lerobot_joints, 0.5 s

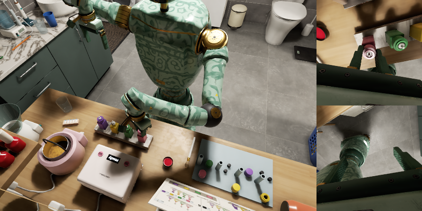R joints 148 74 -98 141 -99 129 -156, 288 -281 284, 0 0 -100, 0 -100 0, 110. L joints 77 26 -61 100 125 -142 -76, 505 121 102, 1 0 -100, -27 -96 -1, 29. Torso joints 252. Base. Camera 792 431 805, -50 -36 -79, -54 84 -4
{"right_j1.pos": 148.1, "right_j2.pos": 73.9, "right_j3.pos": -97.8, "right_j4.pos": 140.5, "right_j5.pos": -99.3, "right_j6.pos": 129.3, "right_j7.pos": -156.4, "right_grip.pos": 100, "left_j1.pos": 76.8, "left_j2.pos": 26.3, "left_j3.pos": -61.0, "left_j4.pos": 100.3, "left_j5.pos": 124.9, "left_j6.pos": -141.8, "left_j7.pos": -75.8, "left_grip.pos": 26, "t1.pos": 252.1, "forward.pos": 0.0, "left.pos": 0.0, "turn_left.pos": 0.0}

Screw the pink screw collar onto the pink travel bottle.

{"right_j1.pos": 148.0, "right_j2.pos": 73.8, "right_j3.pos": -97.8, "right_j4.pos": 140.5, "right_j5.pos": -99.3, "right_j6.pos": 129.3, "right_j7.pos": -156.4, "right_grip.pos": 100, "left_j1.pos": 76.0, "left_j2.pos": 26.1, "left_j3.pos": -60.8, "left_j4.pos": 100.1, "left_j5.pos": 125.0, "left_j6.pos": -142.5, "left_j7.pos": -137.6, "left_grip.pos": 0, "t1.pos": 252.5, "forward.pos": 0.3, "left.pos": -0.2, "turn_left.pos": 0.0}
